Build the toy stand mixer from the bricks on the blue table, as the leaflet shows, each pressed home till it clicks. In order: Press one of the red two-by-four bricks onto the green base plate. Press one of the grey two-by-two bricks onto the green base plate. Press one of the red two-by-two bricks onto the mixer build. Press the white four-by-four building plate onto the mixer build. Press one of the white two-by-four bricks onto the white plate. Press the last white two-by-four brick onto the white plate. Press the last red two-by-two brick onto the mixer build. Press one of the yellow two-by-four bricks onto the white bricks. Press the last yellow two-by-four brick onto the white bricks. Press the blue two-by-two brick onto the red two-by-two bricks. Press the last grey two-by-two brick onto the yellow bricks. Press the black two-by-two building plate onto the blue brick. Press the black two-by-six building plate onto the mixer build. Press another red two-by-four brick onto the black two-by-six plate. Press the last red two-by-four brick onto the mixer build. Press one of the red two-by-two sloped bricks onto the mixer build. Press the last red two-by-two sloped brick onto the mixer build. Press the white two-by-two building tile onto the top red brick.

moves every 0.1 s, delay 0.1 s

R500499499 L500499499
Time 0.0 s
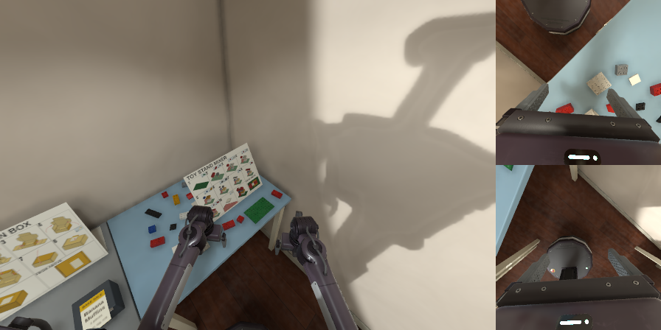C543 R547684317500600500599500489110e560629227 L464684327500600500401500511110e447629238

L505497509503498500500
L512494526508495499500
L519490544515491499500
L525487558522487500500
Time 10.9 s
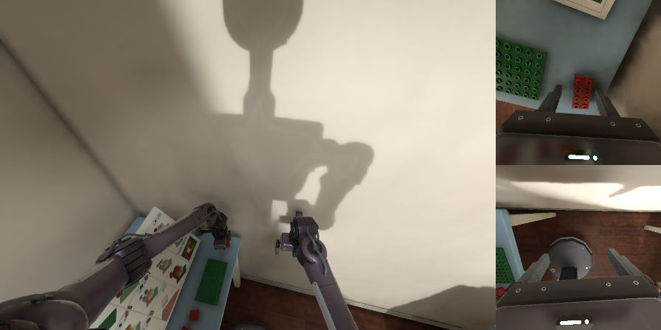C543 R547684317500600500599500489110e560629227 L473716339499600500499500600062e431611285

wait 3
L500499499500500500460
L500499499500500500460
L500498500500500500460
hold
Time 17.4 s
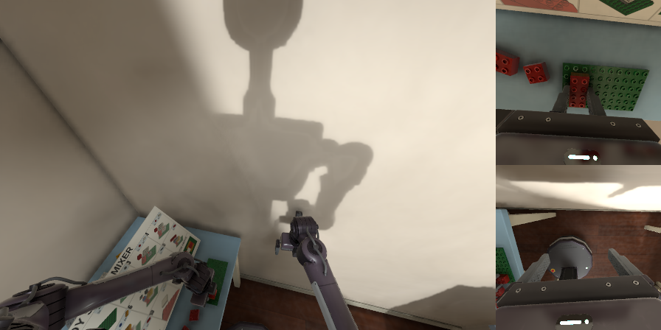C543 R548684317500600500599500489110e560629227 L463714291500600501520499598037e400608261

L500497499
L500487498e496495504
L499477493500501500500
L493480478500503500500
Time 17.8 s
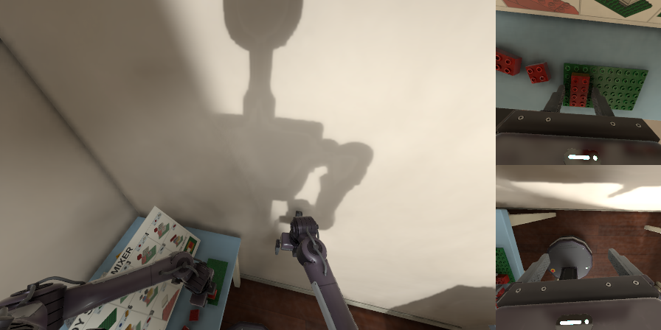C543 R548684317500600500599500489110e560629227 L463712291500600500520499598050e399607261

L486488461500506500500
L481495447500510500500
L479498440500512500500
L478500436500513500500
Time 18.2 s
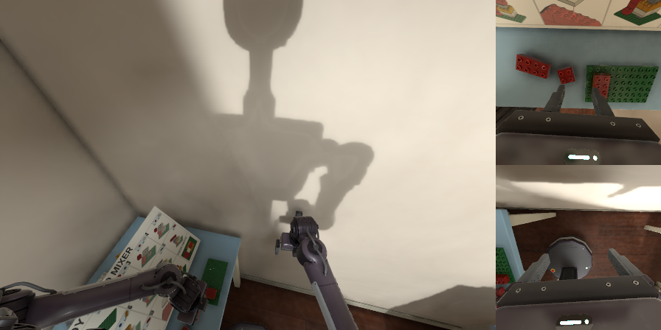C543 R548684317500600500599500489110e560629227 L457705276500600500529500596050e390599256

L478501436500514500500
L478501437500515500500
L479501437500515500500
L478501437501515500500
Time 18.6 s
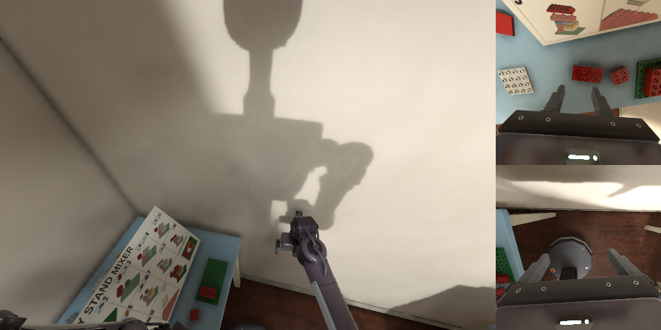C543 R548684317500600500599500489110e560629228 L447706248500600500548500588050e382589249

L478501437501515500500
L478501438501515500500
L479501439500513500500
L480501445500511500500
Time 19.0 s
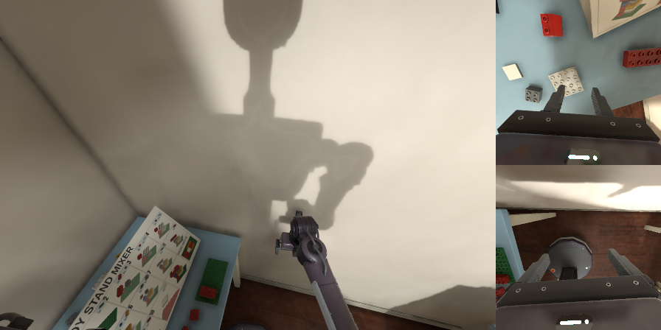C543 R548684317500600500599500489110e560629228 L437706220500600500567500574050e380587243

L484503452501508500500e505511489
L489505466501505500500
L494505481
L497503491
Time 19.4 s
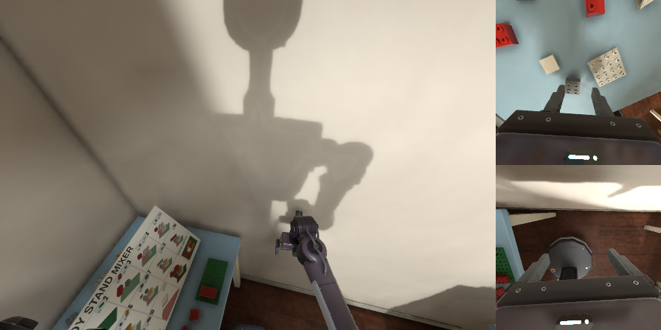C542 R548683318500600500599500489110e560629228 L430708201501600500576499565050e382590238

hold
L501500499
hold
hold
L501500499500501500500
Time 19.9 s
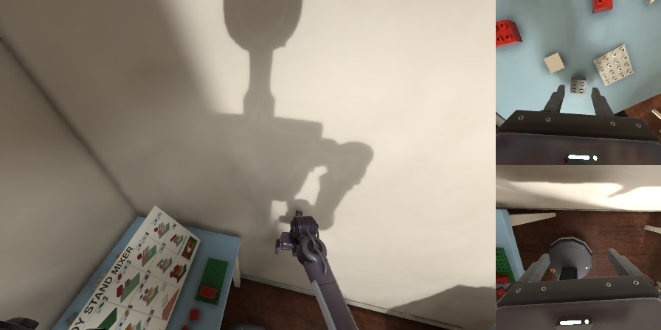C542 R548683318500600500599500489110e560629228 L429708198500600500576499565050e383591237

L500504499
L500512499500502501500
L501516500500502501500
L501515499499502500500
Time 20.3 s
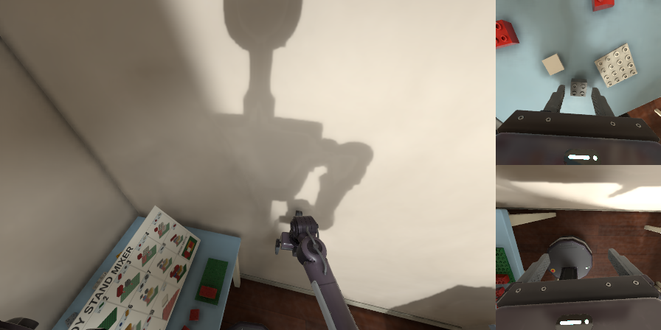C542 R548683318500600500599500489110e560629228 L429712198500600500578500563050e384593237

L500510500
L501504500
hold
hold
